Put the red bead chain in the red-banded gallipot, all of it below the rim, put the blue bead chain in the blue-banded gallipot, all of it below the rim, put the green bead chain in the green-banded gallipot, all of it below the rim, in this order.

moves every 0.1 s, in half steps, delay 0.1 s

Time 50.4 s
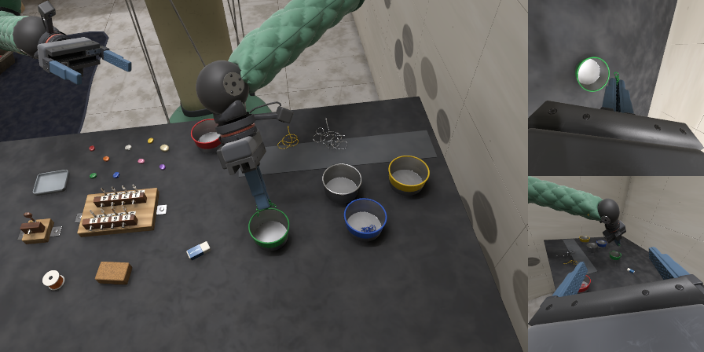C552 R409621414582507443450459424110e284651537 L484654352524578442490442419003e548602484

hold
hold
hold
L502496504
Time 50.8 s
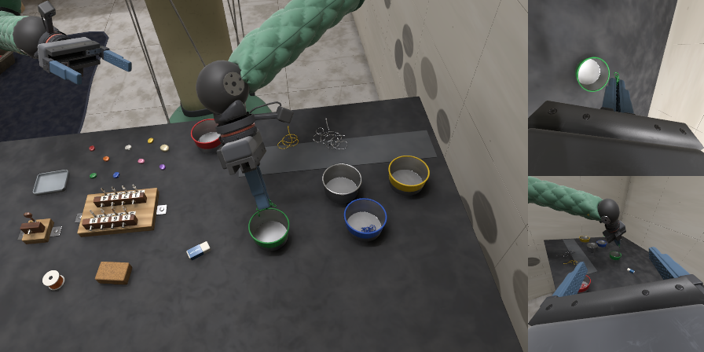C552 R409621414582507443450459424110e284651537 L484654352524578442490442419003e548602484

hold
hold
hold
hold
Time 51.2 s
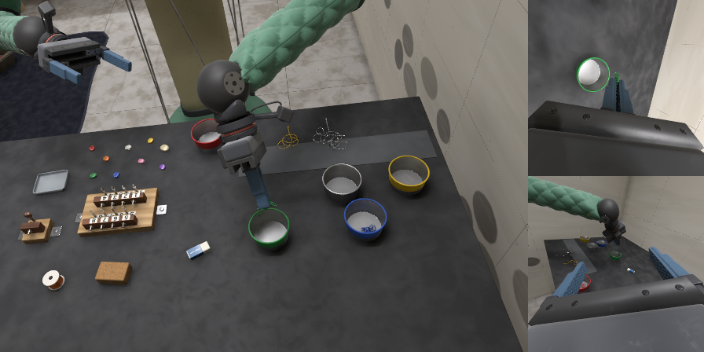C552 R409621414582507443450459424110e284651537 L484654352524578442490442419003e548602484

hold
hold
hold
hold
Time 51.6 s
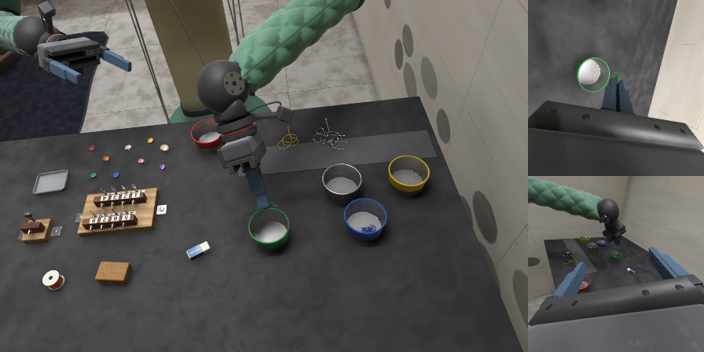C552 R409621414582507443450459424110e284651537 L484654352524578442490442419003e548602484

hold
hold
hold
hold
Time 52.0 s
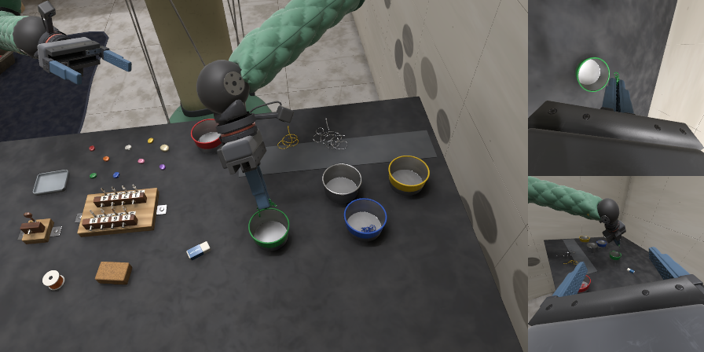C552 R409621414582507443450459424110e284651537 L484654352524578442490442419003e548602484

hold
hold
hold
hold
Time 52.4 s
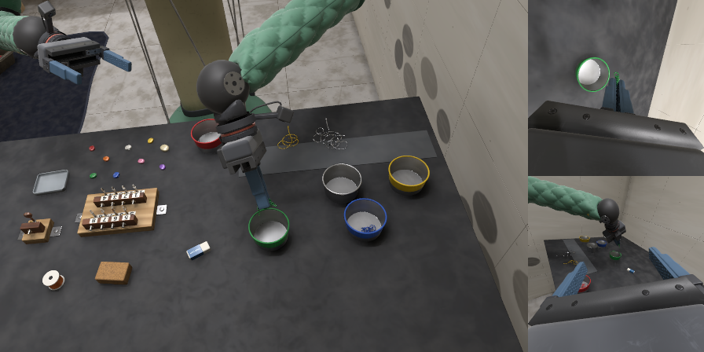C552 R409621414582507443450459424110e284651537 L484654352524578442490442419003e548602484

hold
hold
hold
hold
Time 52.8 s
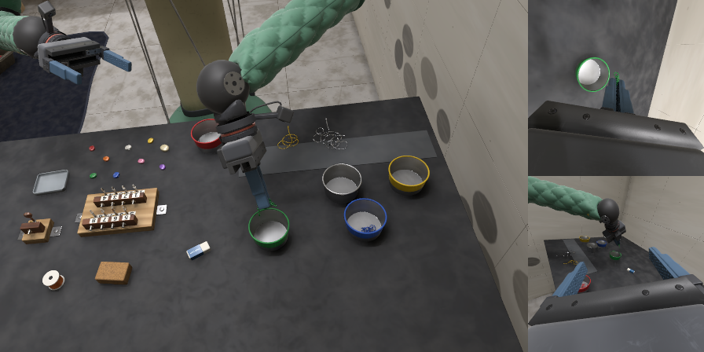C552 R409621414582507443450459424110e284651537 L484654352524578442490442419003e548602484

hold
hold
hold
hold
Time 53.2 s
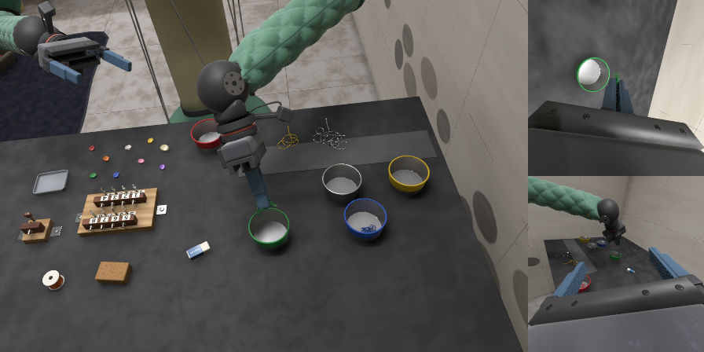C552 R409621414582507443450459424110e284651537 L484654352524578442490442419003e548602484

hold
hold
hold
hold
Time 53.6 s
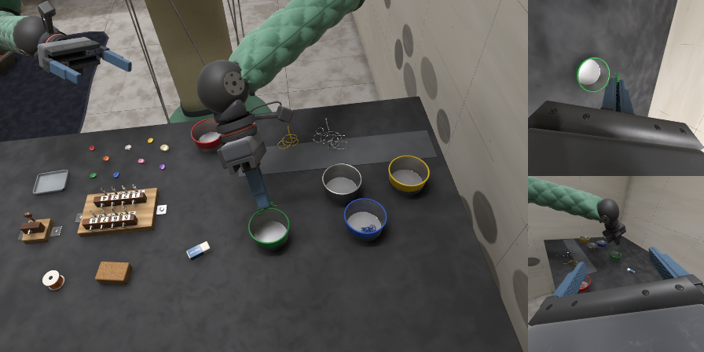C552 R409621414582507443450459424110e284651537 L484654352524578442490442419003e548602484

hold
hold
hold
hold
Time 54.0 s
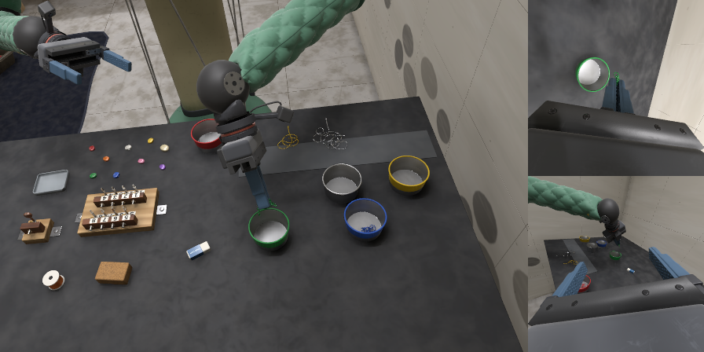C552 R409621414582507443450459424110e284651537 L484654352524578442490442419003e548602484

hold
hold
hold
hold
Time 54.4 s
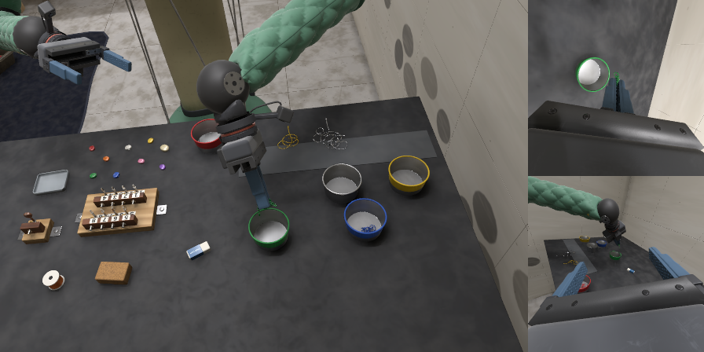C552 R409621414582507443450459424110e284651537 L484654352524578442490442419003e548602484

hold
hold
hold
hold
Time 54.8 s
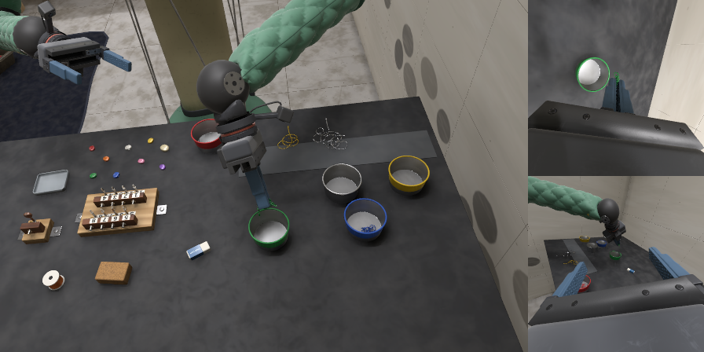C552 R409621414582507443450459424110e284651537 L484654352524578442490442419003e548602484

hold
L502500501
L502510501
L503526499
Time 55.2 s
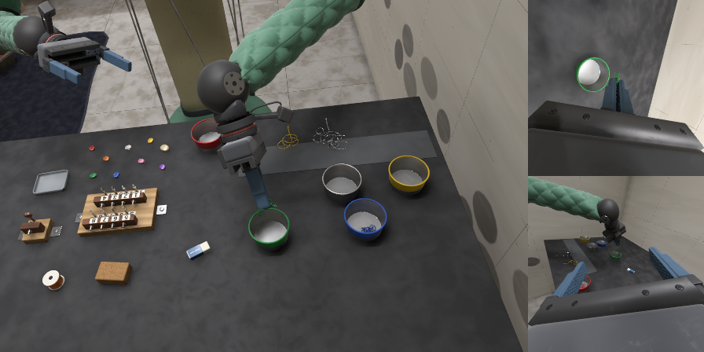C552 R409621414582507443450459424110e284651537 L484655352524578442490442419003e548603484

L506546497
L507562495
L505560496
L504550498e478516494
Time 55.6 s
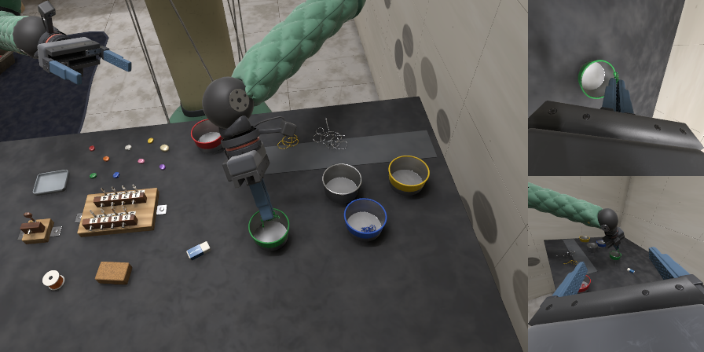C552 R409621414582507443450459424110e284651537 L485667350524578442490442419003e544608485

L502536501
L502524501500500500511
L502512504
hold
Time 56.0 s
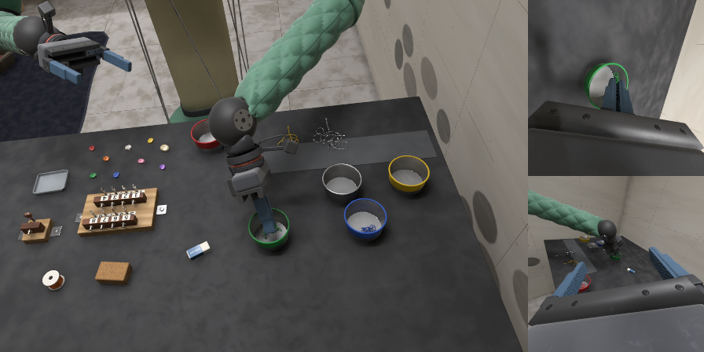C552 R409621414582507443450459424110e284651537 L485674350524578442490442419005e543609485

hold
hold
hold
hold
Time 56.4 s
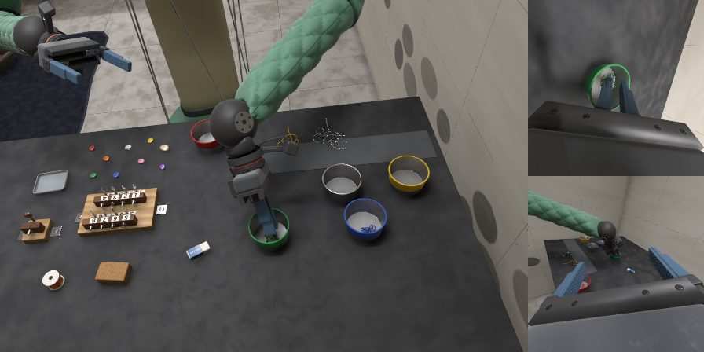C552 R409621414582507443450459424110e284651537 L485674350524578442490442419014e543609485

L501484503
L501468503
L501444503
L501426507500500500540
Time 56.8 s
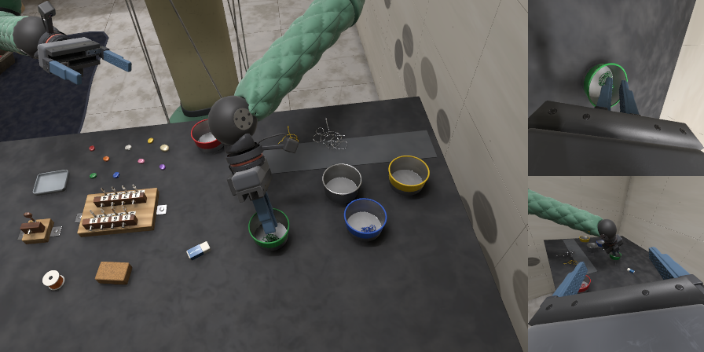C552 R409621414582507443450459424110e284651537 L485670350524578442490442419014e545607485

L500412521500500500540e523468497
L499414538500500500540e530470503
L501422556500500500540e538478515
L500438569500500500540e538488522
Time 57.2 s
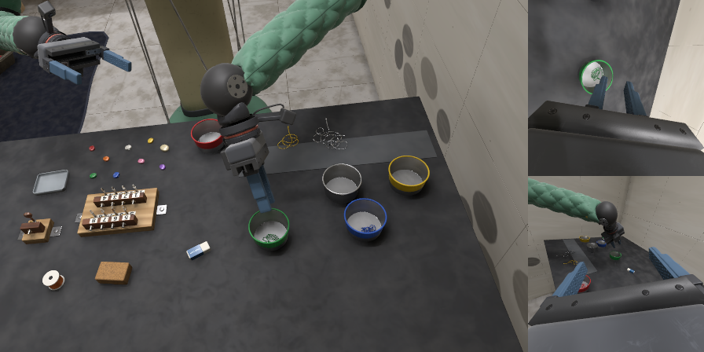C552 R409621414582507443450459424110e284651537 L485651358524578442490442419054e553601487

L501442572500500500540
L500446569500500500539
L499460550
L500476532
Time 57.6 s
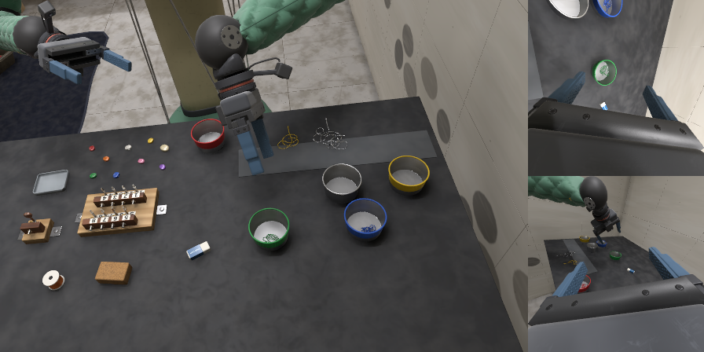C552 R409621415582507443450459424110e284651537 L485640371524577441490442419110e561599493

L500488516
hold
hold
L501496503
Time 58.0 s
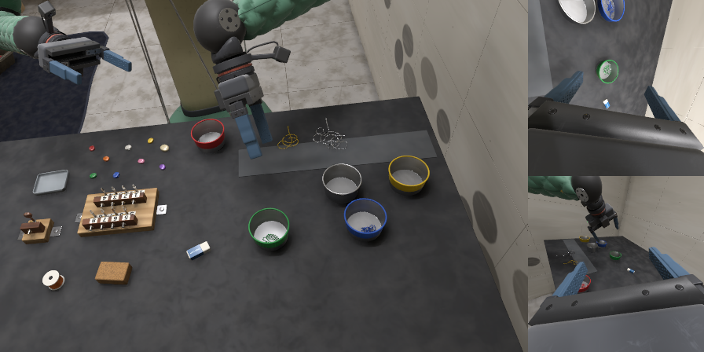C552 R409621414582507443450459424110e284651537 L484639373524578442490442419110e561599493

hold
hold
hold
hold
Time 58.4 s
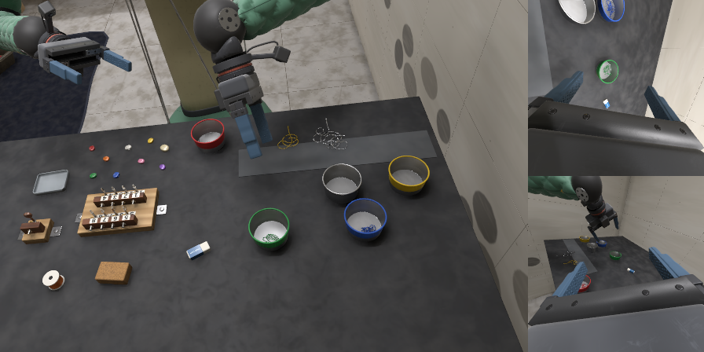C552 R409621414582507443450459424110e284651537 L484639373524578442490442419110e561599493

hold
hold
hold
hold
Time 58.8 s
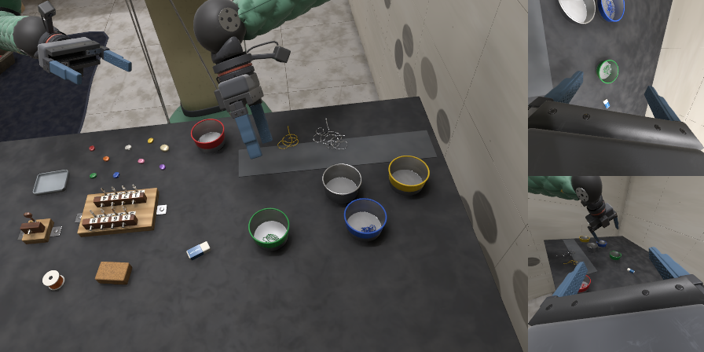C552 R409621414582507443450459424110e284651537 L484639373524578442490442419110e561599493

L501496503
hold
hold
hold
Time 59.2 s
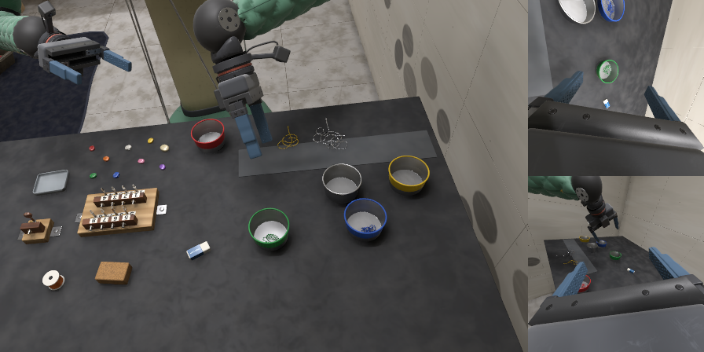C552 R409621414582507443450459424110e284651537 L484639373524578442490442419110e561599493

hold
hold
hold
hold
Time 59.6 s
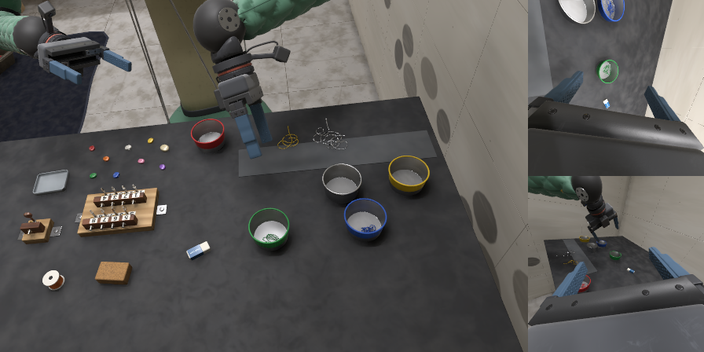C552 R409621414582507443450459424110e284651537 L484639373524578442490442419110e561599493

hold
hold
hold
hold
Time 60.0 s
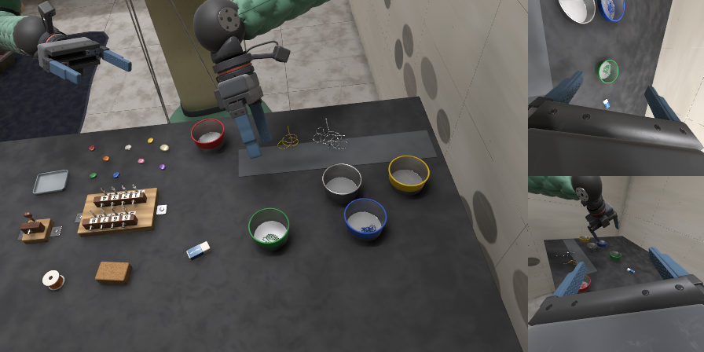C552 R409621414582507443450459424110e284651537 L484639373524578442490442419110e561599493

hold
hold
hold
hold
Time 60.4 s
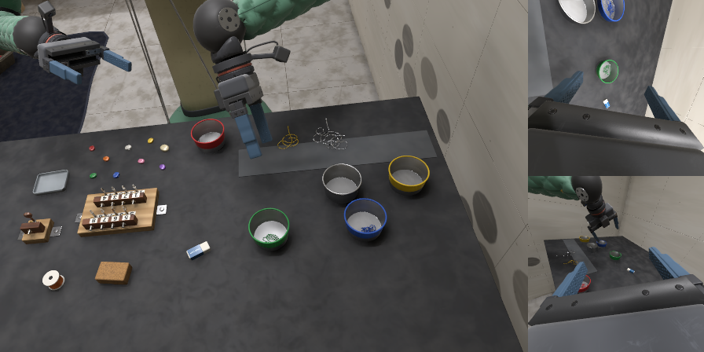C552 R409621414582507443450459424110e284651537 L484639373524578442490442419110e561599493

hold
hold
hold
hold
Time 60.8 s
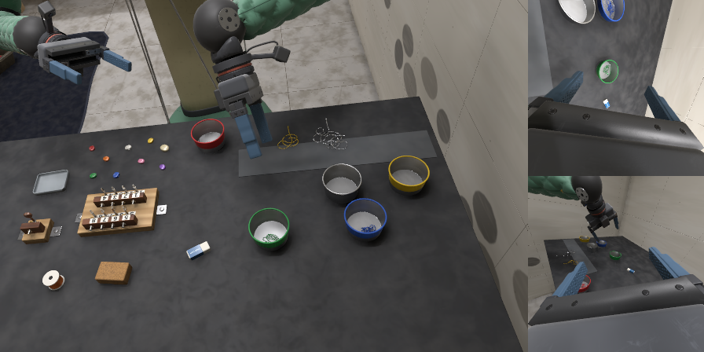C552 R409621414582507443450459424110e284651537 L484639373524578442490442419110e561599493

hold
hold
hold
hold
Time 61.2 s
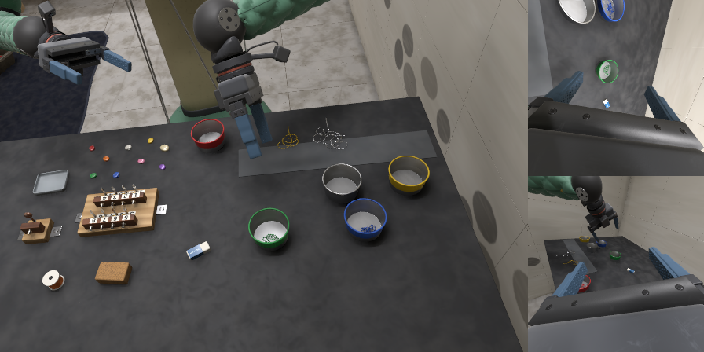C552 R409621414582507443450459424110e284651537 L484639373524578442490442419110e561599493

hold
hold
hold
hold
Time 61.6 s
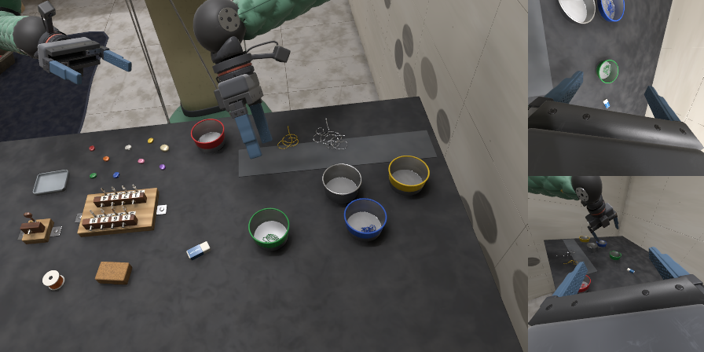C552 R409621414582507443450459424110e284651537 L484639373524578442490442419110e561599493

hold
hold
hold
hold
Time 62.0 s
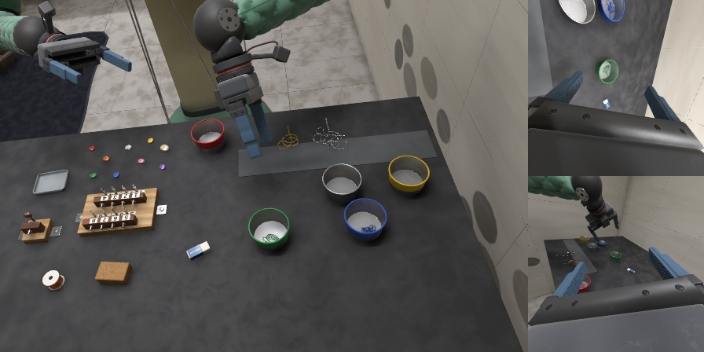C552 R409621414582507443450459424110e284651537 L484639373524578442490442419110e561599493

done
